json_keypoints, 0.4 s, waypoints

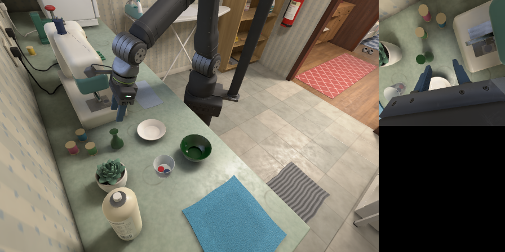R 292 446 109, 24 19 -95, 62 -78 0, 53. Camera 32 876 565, 1 -69 -73, -98 -15 12
{"arm": {"points": [263.1, 423.0, 222.7, 269.4, 474.6, 108.6, 314.7, 417.8, 108.5]}}

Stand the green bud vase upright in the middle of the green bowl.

{"arm": {"points": [261.5, 429.6, 224.1, 267.5, 481.2, 110.0, 313.1, 424.6, 109.9]}}
